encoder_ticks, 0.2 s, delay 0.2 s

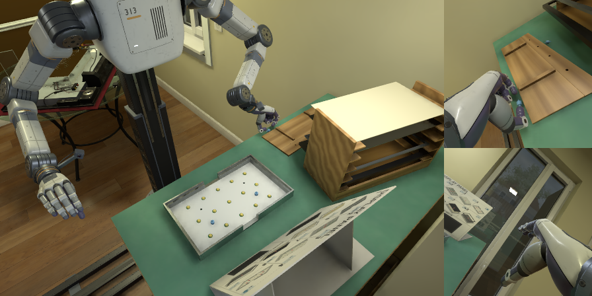R joints -42 34 20 111 10 19 28, 418 -420 172, 82 7 -57, 57 5 82, 96, tips 15 -12 123, 21 106 124, 4 106 125, -13 107 122, -28 104 102. L joints 14 51 -62 115 4 -103 150, 367 334 16, 24 4 -97, -6 -100 -5, 16, tips 17 -25 106, 17 -69 107, 7 -43 74, -10 -40 66, -21 -39 60. Torso joints 879. Base. Camera 993 -363 763, -60 43 -68, 62 79 -5
1565,2432,2275,3309,2162,2259,2370,96,15,-12,123,21,106,124,4,106,125,-13,107,122,-28,104,102,2204,2634,1343,3356,2091,879,3756,16,17,-25,106,17,-69,107,7,-43,74,-10,-40,66,-21,-39,60,879,0,0,2048

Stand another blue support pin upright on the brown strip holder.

1566,2432,2275,3308,2162,2259,2370,96,15,-12,123,21,106,124,4,106,125,-13,107,122,-28,104,102,2225,2656,1228,3362,1924,911,3614,16,17,-25,106,17,-69,107,6,-44,73,-10,-40,66,-21,-39,59,879,0,0,2048
